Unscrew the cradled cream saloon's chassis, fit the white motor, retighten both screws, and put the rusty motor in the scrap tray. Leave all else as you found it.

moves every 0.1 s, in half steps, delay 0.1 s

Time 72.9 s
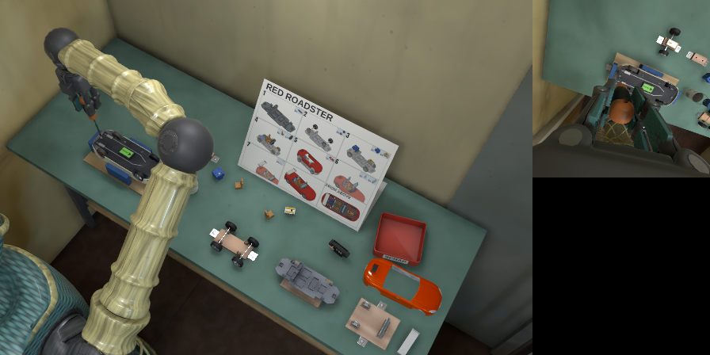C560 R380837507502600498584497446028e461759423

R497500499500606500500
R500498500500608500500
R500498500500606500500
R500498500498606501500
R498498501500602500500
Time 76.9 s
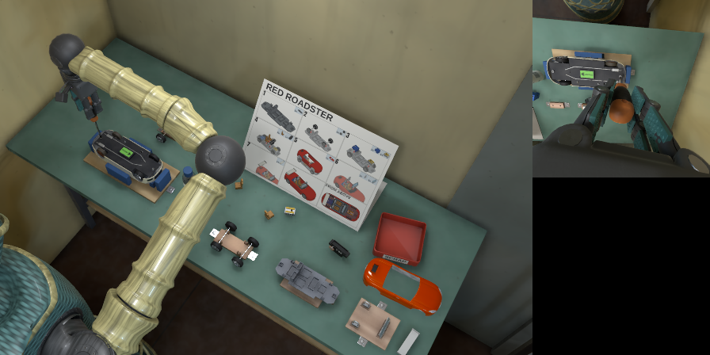C560 R380840507498600502423497564028e477792434

R501502502500396500500
R501504502500398500500
R500504500500432500500
R500504500500474500500
R500504500500494500500
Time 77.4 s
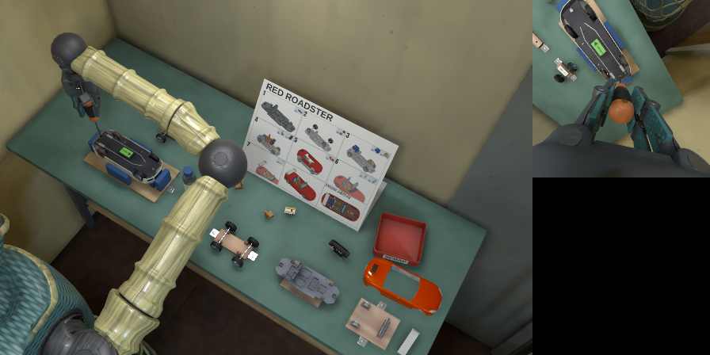C560 R380840507497600501400497491028e478801437

hold
R500502500
R500494500
R500486500500502500500
R500484500500534500500
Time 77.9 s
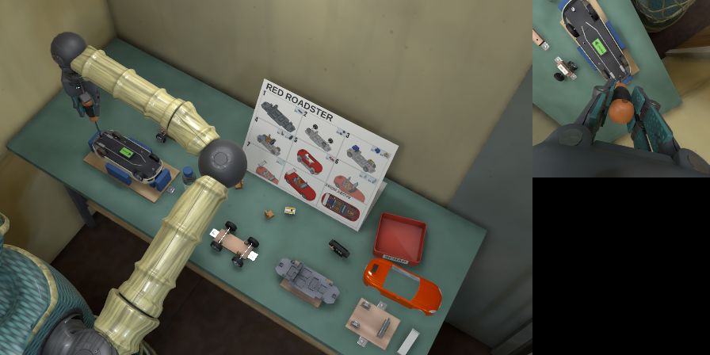C560 R380839507497600500401497490028e478801437

R500490500500576500500
R500496500500596500500
R498496501498600501500
R500496500498600501500e495468489
R500494500500600500500
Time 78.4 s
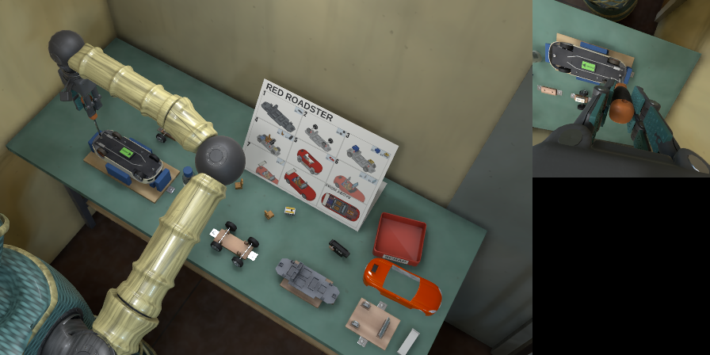C560 R380837507498600502421498562028e477793435

R500496500500600500500
R497498499501602502500
R497500499501602502500
R500500500500604500500e486464489
R500498500500606500500
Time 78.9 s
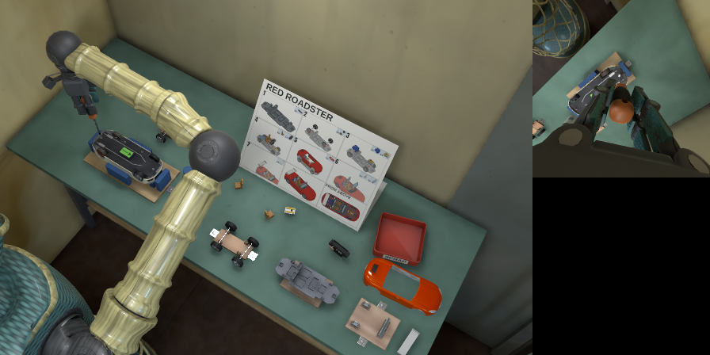C560 R380837507500600503506497600028e474783431

R500498500500606500500
R499498498498608501500
R497498499501608502500
R500500500500606500500
R500500500500604500500
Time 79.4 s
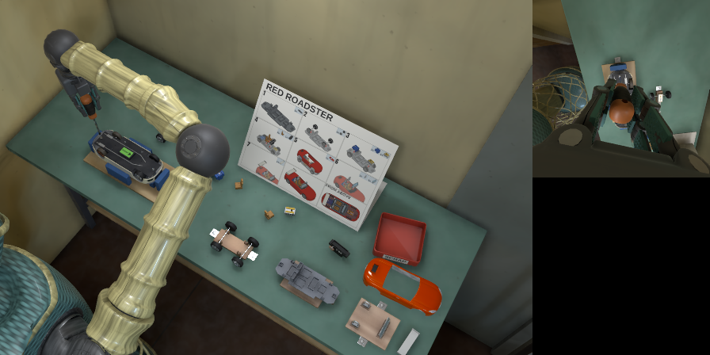C560 R380837507502600501588497547028e469771427

R500498500500606500500
R499498498500606500500
R497498499501606502500
R497500499500606500500
R499500498498606501500
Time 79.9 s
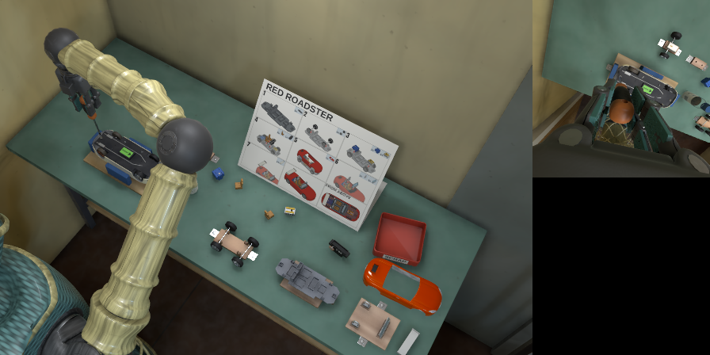C560 R380837507502600499587498450028e461759422

R498498501500606500500
R500498500500606500500
R499500498500606500500
R500500500500586500500
R500498500500544500500
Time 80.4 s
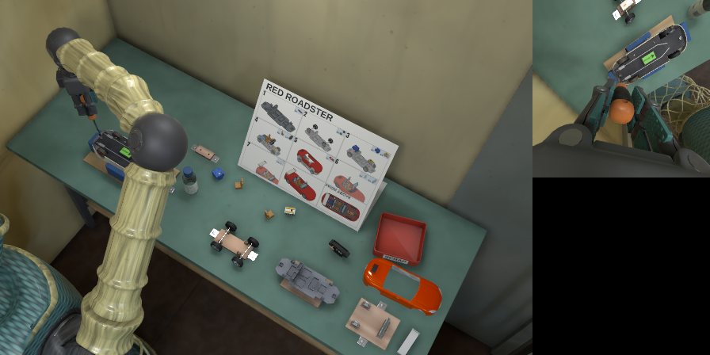C560 R380837507500600498505498400028e450746416

hold
hold
hold
R500504500500498500500
R501512502500496500500
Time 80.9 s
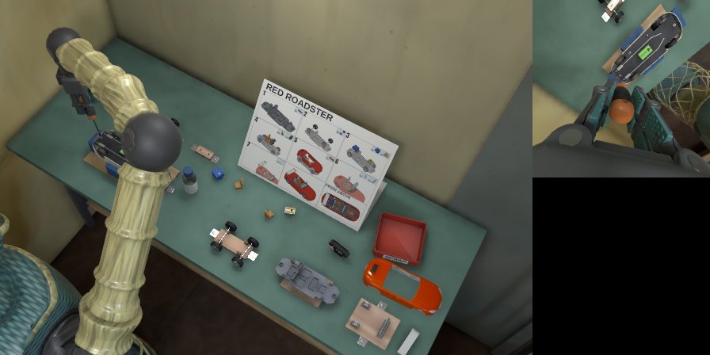C560 R380837507500600498494498400028e447744414

R501516502
R500516500500494500500
R499510498500474500500
R500504500500450500500
R500504500500426500500
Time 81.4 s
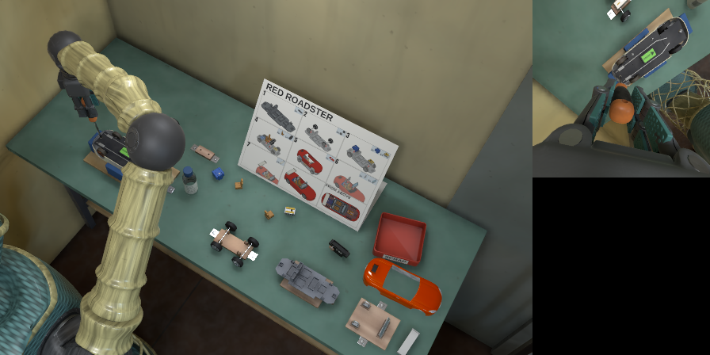C560 R380840507500600498509498400028e449746416

R500504500500406500500
R500504500500398500500
R503504501500398500500
R503504501500398500500
R501504502500400500500
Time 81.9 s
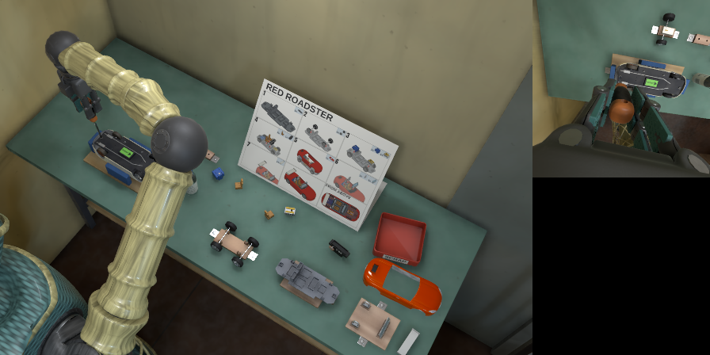C560 R380840507502600498583497444028e459757422

R500504500502398499500
R500504500502398499500
R501504502502398499500
R503504503500400500500
R501504502501398502500
